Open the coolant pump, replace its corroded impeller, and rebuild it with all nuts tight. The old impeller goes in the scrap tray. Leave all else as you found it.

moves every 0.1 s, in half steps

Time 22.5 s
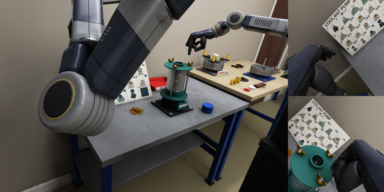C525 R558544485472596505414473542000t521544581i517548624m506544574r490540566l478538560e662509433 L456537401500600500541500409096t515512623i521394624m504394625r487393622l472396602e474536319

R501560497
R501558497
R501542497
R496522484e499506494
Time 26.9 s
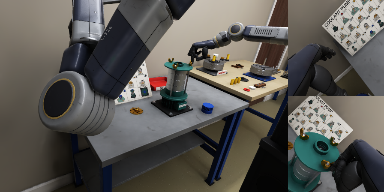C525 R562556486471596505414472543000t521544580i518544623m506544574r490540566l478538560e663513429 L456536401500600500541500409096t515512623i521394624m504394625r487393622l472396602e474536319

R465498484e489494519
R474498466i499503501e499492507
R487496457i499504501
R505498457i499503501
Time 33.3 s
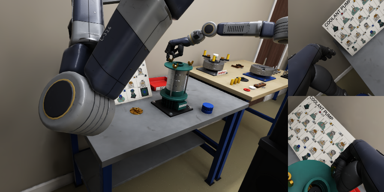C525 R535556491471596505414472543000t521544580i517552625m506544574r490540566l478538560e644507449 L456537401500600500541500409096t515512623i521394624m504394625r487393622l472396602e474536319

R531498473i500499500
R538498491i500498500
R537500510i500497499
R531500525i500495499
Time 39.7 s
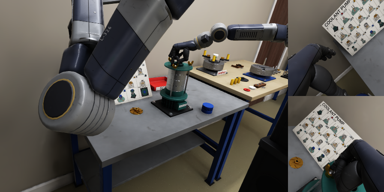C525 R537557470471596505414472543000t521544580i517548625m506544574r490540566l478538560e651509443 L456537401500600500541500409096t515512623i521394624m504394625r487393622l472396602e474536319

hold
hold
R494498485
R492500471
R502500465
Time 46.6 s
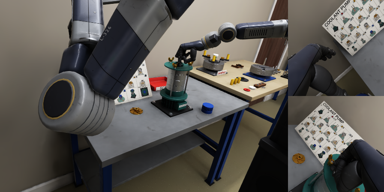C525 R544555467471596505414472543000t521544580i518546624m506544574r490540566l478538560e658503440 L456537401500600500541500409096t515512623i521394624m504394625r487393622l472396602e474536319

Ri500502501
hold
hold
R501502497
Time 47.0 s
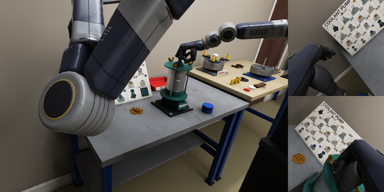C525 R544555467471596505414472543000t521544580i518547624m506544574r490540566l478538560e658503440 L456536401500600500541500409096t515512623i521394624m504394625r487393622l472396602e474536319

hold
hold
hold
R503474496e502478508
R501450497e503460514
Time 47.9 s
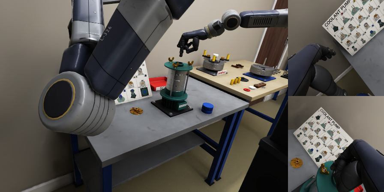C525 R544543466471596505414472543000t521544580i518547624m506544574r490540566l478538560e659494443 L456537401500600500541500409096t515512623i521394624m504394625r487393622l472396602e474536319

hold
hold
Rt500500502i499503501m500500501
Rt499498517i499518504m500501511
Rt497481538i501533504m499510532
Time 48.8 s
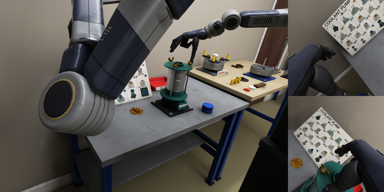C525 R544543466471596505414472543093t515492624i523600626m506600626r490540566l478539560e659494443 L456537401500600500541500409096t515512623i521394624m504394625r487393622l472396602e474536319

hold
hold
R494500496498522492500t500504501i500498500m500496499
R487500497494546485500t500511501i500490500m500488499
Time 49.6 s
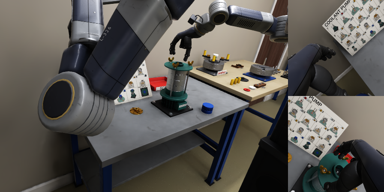C525 R541545467491599506445490583064t515507625i523587625m506586625r490540566l479539560e641506451 L456537401500600500541500409096t515512623i521394624m504394625r487393622l472396602e474536319

R487506500486556487500t500512500i500487500m500488500e400508533
R489508501486552487500t500511500i500488500m500488500e409506524
R495504498491532491500t500509500i500488500m500488500e444502513
R499500498498512496500t500509500i500495500m500495500
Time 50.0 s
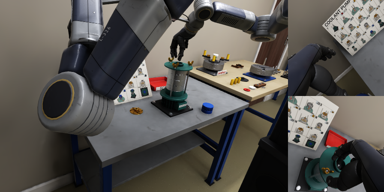C525 R539546467500600500472500596036t515520625i524571625m506571625r490540566l479539560e624508456 L456537401500600500541500409096t515512623i521394624m504394625r487393622l472396602e474536319

Rt500503500i500495500m500496500
Rt500504500
Rt500505498i500497499m500496499r500500499
Rt501520495i499490498m500490497r500500497l500500498
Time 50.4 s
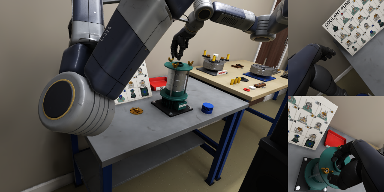C525 R539546467500600500472500596024t515528624i523567625m506567625r490540566l478539560e623508456 L456536401500600500541500409096t515512623i521394624m504394625r487393622l472396602e474536319

Rt500507498i500497499m500497499r500500499l500500499
Rt501513496i499493498m500494498r500501498l501500498
Rt499489503i501505502m500506502r500500502l501500501
hold
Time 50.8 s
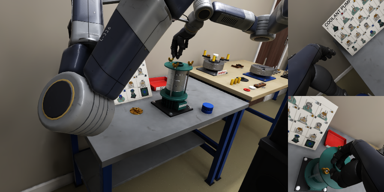C525 R539546467500600500472500596010t516537621i523562624m506562623r490540564l479539558e623508456 L456537401500600500541500409096t515512623i521394624m504394625r487393622l472396602e474536319

hold
Ri500502500
R503504501500488500500
R504514500500468500500
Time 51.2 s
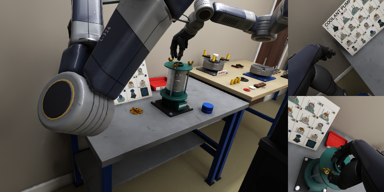C525 R539547467500600500466500594027t515526624i524568625m506568625r490540566l479539559e624508456 L456537401500600500541500409096t515512623i521394624m504394625r487393622l472396602e474536319

R506524499498460501500
R505532497498470501500e537504488
R504534498501484502500
R502530499
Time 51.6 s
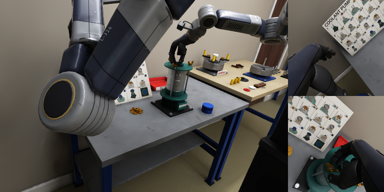C525 R540553467500600500449500586027t515526624i524568625m506568625r490540566l479539559e632509453 L456536401500600500541500409096t515512623i521394624m504394625r487393622l472396602e474536319

R500520500t500506500i500495500m500495500
hold
R501500497t500506500i500495500m500495500
Rt500505500i500495500m500495500
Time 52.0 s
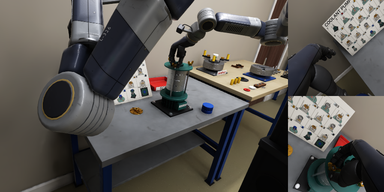C525 R540556467500600500448500586016t515532625i524562626m506563625r490540566l479539559e632511452 L456537401500600500541500409096t515512623i521394624m504394625r487393622l472396602e474536319

Rt500505500i500495500m500495500
Rt501500500i500494500m500495500
Ri500499500m500495500
R502500499t500499499m500495500
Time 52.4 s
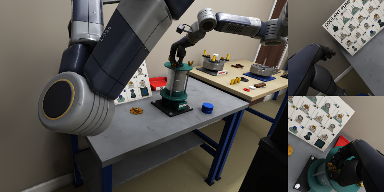C525 R540556467500600500448500586012t515531625i524559626m506557626r490540566l479539559e632511452 L456537401500600500541500409096t515512623i521394624m504394625r487393622l472396602e474536319

Rm500495499
Rt500507499i499495499m500499499r500500499
Rt501513497i499493498m500497498r500500497l500500498
Rt501515496i499492497m500496497
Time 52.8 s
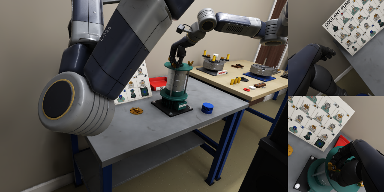C525 R540556467500600500448500586009t515533624i524558626m506555625r490540564l479539558e632511452 L456537401500600500541500409096t515512623i521394624m504394625r487393622l472396602e474536319

Rm500495497r500500497l501500497
Rr500500497
Rt502512496r500500497l501501498
Rr500500497l500500498
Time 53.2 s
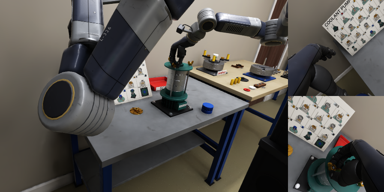C525 R540556467500600500448500586008t514534624i525558625m506555625r490540562l479540556e632511452 L456537401500600500541500409096t515512623i521394624m504394625r487393622l472396602e474536319

hold
R502498499500476500500i498492498r500501497l500500498
R502498499500436500500e548464498
R502500499500414500500
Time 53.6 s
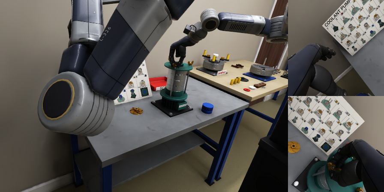C525 R540556467500600500430500572008t514534624i524558626m506555625r490541558l479540553e637507452 L456537401500600500541500409096t515512623i521394624m504394625r487393622l472396602e474536319

R504498498500416500500t503513496r500501498l500501498
R502498499499424503500t503515495i498490496m500494497
R502498499499426503500t503517495i497488496m499493497
R502496499500428500500r499501499l500501499
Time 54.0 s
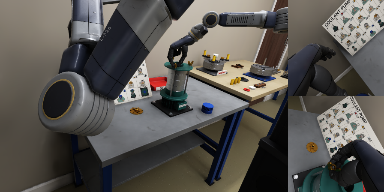C525 R539556467500600500402500520007t515534624i525558626m506555625r490541557l478541551e642498453 L456537401500600500541500409096t515512623i521394624m504394625r487393622l472396602e474536319

R502492499500434500500
R502478499499458503500i497488495r500502499
R507464501e502484504
R537462510500504500500t503514496i498489496m501495498r500501500
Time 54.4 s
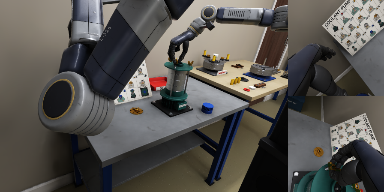C525 R540551468499600500401499488007t515534624i524559626m505554625r490543555l478542551e641497454 L456537401500600500541500409096t515512623i521394624m504394625r487393622l472396602e474536319

R571468520499514498500t502511497i499490497m501497499
R591482528500518500500t502512496
R599494530500520500500e570496453
R600500532499520498500e566500448
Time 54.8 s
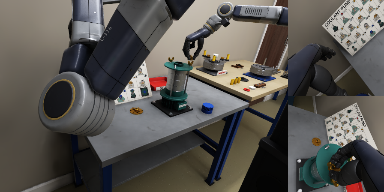C525 R561547475499600500400499503008t515534624i525558626m506555625r490543556l478542551e655495446 L456536401500600500541500409096t515512623i521394624m504394625r487393622l472396602e474536319

R598502533499518498500t502512496e557502448
R595504532500518500500t502513496i497490496m499496498e549504448
R598506533500518500500t502512496e545504448
R597510531500518500500e537506449
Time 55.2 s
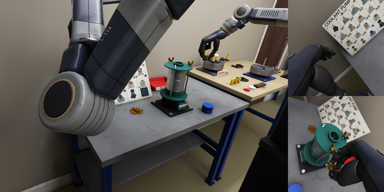C525 R582548482499600500401499516008t515534624i524558626m506554625r490543556l478542551e667496434 L456537401500600500541500409096t515512623i521394624m504394625r487393622l472396602e474536319

R597518531499518498500m500497498e530510453
R594526530499518498500e525514456
R593534531500518500500e518518461
R587544529500518500500e512520467
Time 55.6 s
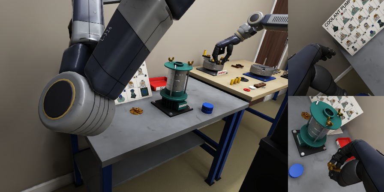C525 R600554489499600499404499528008t515534624i524558626m506554624r490543556l478542551e673499423 L456536401500600500541500409096t515512623i521394624m504394625r487393622l472396602e474536319

R581554526499518498500
R570566522501518497500
R559578519502518499500
R545588513500518500500t503513496m500497499e489540483
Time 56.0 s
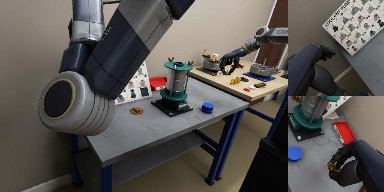C525 R616568494499600499409499541008t515534624i524558626m506554624r490543556l478542551e673507417 L456536401500600500541500409096t515512623i521394624m504394625r487393622l472396602e474536319

R531594509502518499500t503515495i497489496e486540489
R518598504502518499500t503517495m500496499e479546490
R507600501502518499500t503517494i497488495m500495498e475548490
R501600497502518499500e470548495
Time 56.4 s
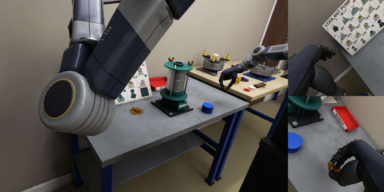C525 R621590496499600500415499553007t515534624i524559626m506554625r490543556l478542551e669517415 L456536401500600500541500409096t515512623i521394624m504394625r487393622l472396602e474536319

R499600498500518500500
R499598498500518500500
R499592498502516499500
R501564497501510497500
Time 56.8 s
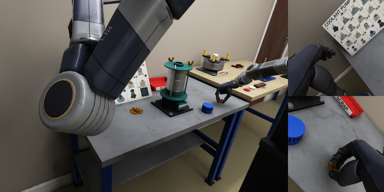C525 R621612496499600499423499564007t515534624i524559626m506554625r490543556l478542551e660528414 L456536401500600500541500409096t515512623i521394624m504394625r487393622l472396602e474536319

R501534497
R501512497
R499502498t502511497i498489496m500498499
Rt502513496m500497499
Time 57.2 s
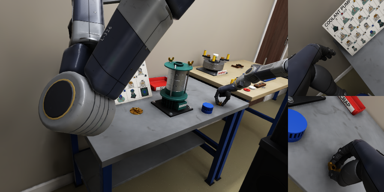C525 R621617496500600500424500565008t515534624i524558626m506554625r490543556l478542551e658530414 L456536401500600500541500409096t515512623i521394624m504394625r487393622l472396602e474536319

Rm500498499
Rt502510497i499492497
Rt500504499i500497499m500499499
Rt500499500i500501500m500501500
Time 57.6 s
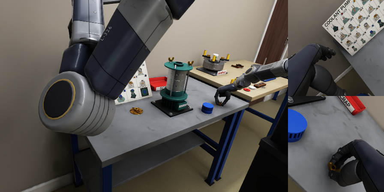C525 R621617496500600500424500565008t515533624i524559626m506555625r490543556l478542551e658530415 L456537401500600500541500409096t515512623i521394624m504394625r487393622l472396602e474536319

Rt500498500i499502500m500502500
Rt500497500i499504500m500504500
Rt500496500i499505500m500505500
Rt500491500i500509500m500513500r500498503l500499504
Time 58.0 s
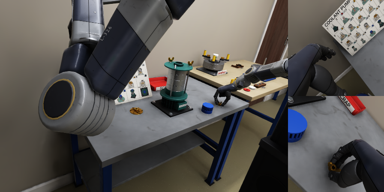C525 R620617496500600499424500565016t515531624i523563625m506560625r490543556l478542551e658530415 L456537401500600500541500409096t515512623i521394624m504394625r487393622l472396602e474536319

Rt500490500i500509500m500510500r500499503l500499503
Rt500491500i501507500m500506500r500498506l501498506
Rt500494500i501505500r500499504l501500503
Rt500500501i501501500r500499506l501499505
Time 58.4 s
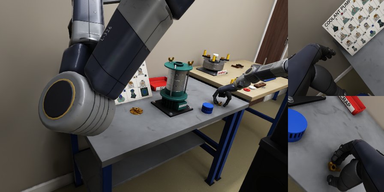C525 R621617496500600499424500565033t515521624i524571625m506568625r490541562l479540557e658530415 L456536401500600500541500409096t515512623i521394624m504394625r487393622l472396602e474536319

Rt501508500i500498500m500498500l500499503
Rt501516497i499493499m500495498r500500499l500500499
Rt501520495i499492498m500493498l501500497
Rt499497501i500500501m500502501r500500502l501500501
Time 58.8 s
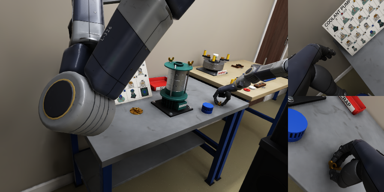C525 R621617495500600499424500565013t516536622i523565624m506563623r490541563l479539557e658530415 L456537401500600500541500409096t515512623i521394624m504394625r487393622l472396602e474536319

Rr500500502l500500502
Rt500488503i500504502r500500502l500500502
Ri500504501r500500501l500500501
hold
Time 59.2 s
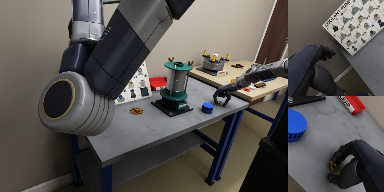C525 R620617496500600499424500565027t515526625i523568626m506568625r490540566l479539559e658530415 L456536401500600500541500409096t515512623i521394624m504394625r487393622l472396602e474536319

R502498499t500495500i501504500m500502500e504496503
Ri501504500e504496503
Rt500498499i500502499
Rt500501499i500499499
Rt500502500
Ri500499500
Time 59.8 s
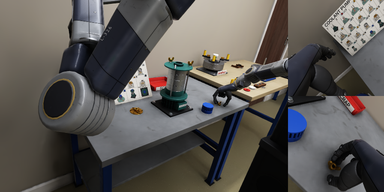C525 R621617496500600499424500565032t515523624i524570625m506570625r490541566l479539560e658530415 L456536401500600500541500409096t515512623i521394624m504394625r487393622l472396602e474536319

hold
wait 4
R498498496
hold
hold
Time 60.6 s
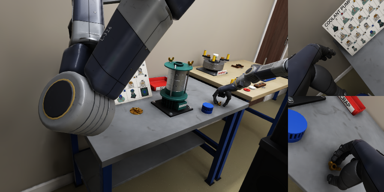C525 R620617495500600499424500565031t515523625i524570625m506570625r490541566l479539560e658530415 L456536401500600500541500409096t515512623i521394624m504394625r487393622l472396602e474536319

R500492500m500501500
R500452500501502502500
R502410499501506502500t500502500i500498500m500498500e548454489
R503392496500510500500t500505499
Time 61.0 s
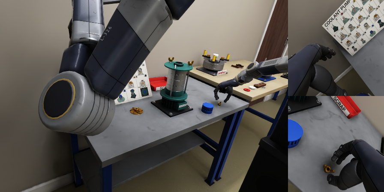C525 R621607496499600500426499567031t515524625i524569625m506570625r490541566l479539560e664525413 L456537401500600500541500409096t515512623i521394624m504394625r487393622l472396602e474536319

R500390496500512500500t500502500
R496392497500514500500t500506499i499498500m500498499r500500499l500500499e543438496
R495392498498514501500t500499500i500499500m501500500r500499500l501500500
R486394498498514501500m500500501l501500500
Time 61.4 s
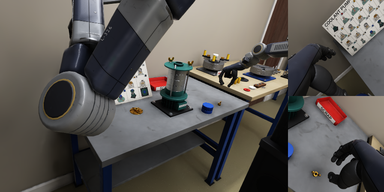C525 R620583495499600500433500574024t515529624i523567625m506567625r490540565l479539559e674511411 L456536401500600500541500409096t515512623i521394624m504394625r487393622l472396602e474536319

R472396499500514500500i500501500r500500501
R454404499500514500500e514446522
R439412495498514501500m500500499
R424424496498514501500
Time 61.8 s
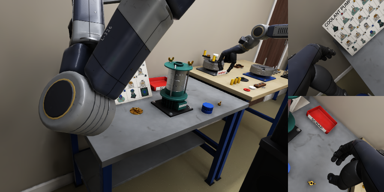C525 R613564495500600500440500580027t515526624i523568625m506568626r490540566l479539559e677500415 L456536401500600500541500409096t515512623i521394624m504394625r487393622l472396602e474536319

R414436495500514500500
R405450495500514500500
R401460495500514500500e459492573
R396468495500514500500e446496579
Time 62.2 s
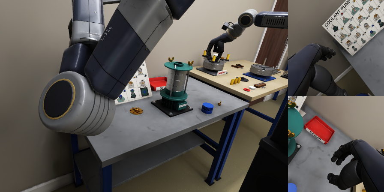C525 R591550495500600500450500586027t515526624i523568625m506568625r490540566l479539559e670497429 L456536401500600500541500409096t515512623i521394624m504394625r487393622l472396602e474536319

R393476494500514500500e434500581
R393484494501516502500e423504578
R393490494500516500500e417502574
R393494492500514500500e405502569
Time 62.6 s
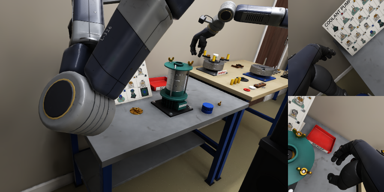C525 R567546494500600500460500592027t515526624i523568625m506568625r490540566l479539559e654497446 L456537401500600500541500409096t515512623i521394624m504394625r487393622l472396602e474536319

R393496494500514500500e399502561
R393496494500514500500e392500553
R398496494500512500500e393498542
R426496496501510502500e421498525
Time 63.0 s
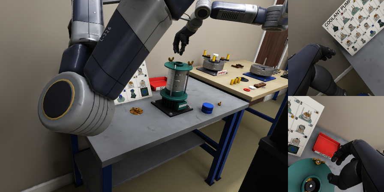C525 R546546493500600499468501595027t515526624i523568625m506568625r490540566l479539559e630497458 L456537401500600500541500409096t515512623i521394624m504394625r487393622l472396602e474536319

R458498497
R485498497
hold
R504498498500500500500
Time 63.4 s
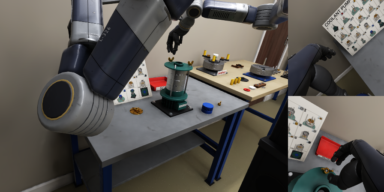C525 R537545493500600500472500596027t515526624i523568625m506568625r490540566l479539559e624497460 L456536401500600500541500409096t515512623i521394624m504394625r487393622l472396602e474536319

hold
R500502500500496500500
R503510501500476500500
R504518500500456500500
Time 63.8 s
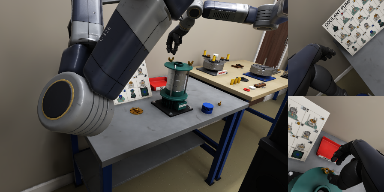C525 R537547493500600499464501593027t515526624i523568625m506568625r490540566l479539559e626498459 L456537401500600500541500409096t515512623i521394624m504394625r487393622l472396602e474536319

R504526500500454500500e533506490
R504532500501464502500e522508491
R502534499501482502500
R502530499500494500500t500503500i500497500m500497500
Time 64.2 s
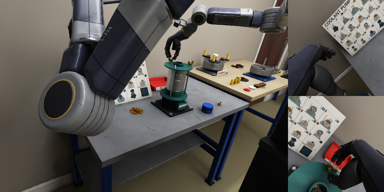C525 R538553493500600500441500581027t515526624i523568625m506568625r490540566l479539559e631500457 L456536401500600500541500409096t515512623i521394624m504394625r487393622l472396602e474536319

R501518497t500504500i500496500m500496500
Rt500504500i500496500m500496500
Rt500504500i500496500m500496500
Rt500503500i500496500m500496500
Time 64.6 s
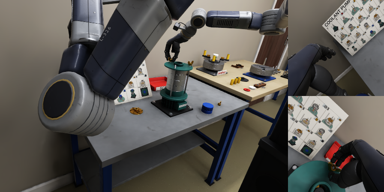C525 R538556493500600500441501581019t515530624i523564625m506564625r490540566l479539559e631501457 L456537401500600500541500409096t515512623i521394624m504394625r487393622l472396602e474536319

R502498499t500503500i500496500m500496500
Rt500503500i500495500m500496500
Rt500499500i500497500m500496500
Ri500501500m500496500
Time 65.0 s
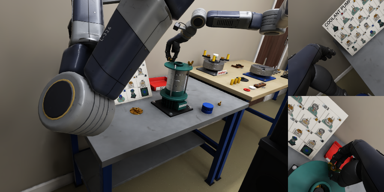C525 R538556493500600500441501581012t515532624i524560626m506558625r490540566l479539559e631501457 L456537401500600500541500409096t515512623i521394624m504394625r487393622l472396602e474536319

Rm500496500
Rm500495500
Ri500499500m500499500
Rt500506499i500496499m500499499r500500499l500500499
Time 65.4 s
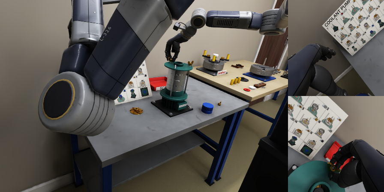C525 R538556493500600500441501581012t515531624i524561626m506554626r490540566l479539559e631501457 L456537401500600500541500409096t515512623i521394624m504394625r487393622l472396602e474536319

Rt500509498i499495499m500498498r500500497l500500497
Rt500509498i499495499m500497498
Rt501509497i499495498m500496498r500500497l500500497
Rt501511497i499494498m499495498r500500497
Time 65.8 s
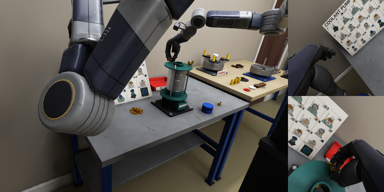C525 R538556493500600500441501581009t515533624i524559626m507554625r490540563l479539556e631501457 L456537401500600500541500409096t515512623i521394624m504394625r487393622l472396602e474536319

Rr500500497l501501498
Rt501511497i499493498m499495498r500500497l501501498
R501498497500496500500t501512497r500500497l500501498
R501500497500468500500l500500498e513478503
